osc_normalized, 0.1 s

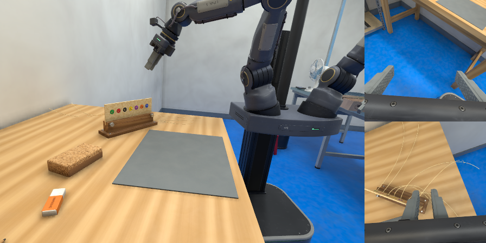R 110 -671 1022, -11 -51 -86, -91 39 -12, 20. L 408 77 937, 32 -73 -60, -88 -46 10, 110. Camera 963 -636 1077, -94 12 -31, 11 99 7

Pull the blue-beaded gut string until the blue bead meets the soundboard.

done
